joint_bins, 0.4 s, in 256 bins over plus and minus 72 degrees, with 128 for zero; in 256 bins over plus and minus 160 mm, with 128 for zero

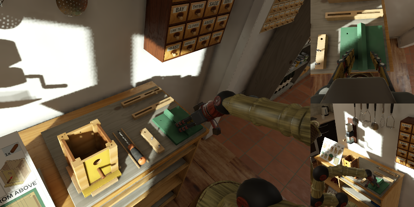R joints 32 -54 64 112 18 32 -31, 394 -173 62, 48 -11 -87, -23 -97 -1, 56. Torso joints 28. Base. Camera 169 435 739, 41 -62 -67, -78 -62 10

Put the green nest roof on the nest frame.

128 128 128 128 128 128 128 38 128 128 128 128
